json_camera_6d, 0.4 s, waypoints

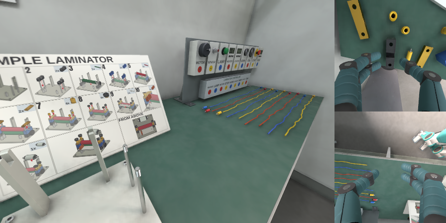R 380 -49 180, -1 89 45, -70 31 -64, 45, tips 0 -32 146, 12 30 146, -12 30 146. L -660 134 170, -1 90 43, 74 30 -60, 37, tips 0 27 145, 12 -27 146, -12 -27 146. Base. Head 0 26. Camera 267, 0 -90 -44
{"right": {"position": [0.380, -0.049, 0.180], "rotation": [0.710, 0.325, -0.625, -0.704, 0.311, -0.639], "gripper": 0.045, "thumb": [0.000, -0.032, 0.146], "index": [0.012, 0.030, 0.146], "middle": [-0.012, 0.030, 0.146]}, "left": {"position": [-0.660, 0.134, 0.170], "rotation": [0.671, -0.313, 0.672, 0.741, 0.297, -0.602], "gripper": 0.037, "thumb": [0.000, 0.027, 0.145], "index": [0.012, -0.027, 0.146], "middle": [-0.012, -0.027, 0.146]}, "base": [0.000, 0.000, 0.000], "head": [-0.001, 0.451]}

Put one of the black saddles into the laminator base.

{"right": {"position": [0.380, -0.049, 0.180], "rotation": [0.710, 0.325, -0.625, -0.704, 0.311, -0.639], "gripper": 0.045, "thumb": [0.000, -0.032, 0.145], "index": [0.012, 0.030, 0.147], "middle": [-0.012, 0.030, 0.147]}, "left": {"position": [-0.660, 0.165, 0.183], "rotation": [0.669, -0.318, 0.672, 0.744, 0.292, -0.601], "gripper": 0.029, "thumb": [0.000, 0.023, 0.145], "index": [0.012, -0.023, 0.146], "middle": [-0.012, -0.023, 0.146]}, "base": [0.000, 0.000, -0.001], "head": [-0.002, 0.451]}
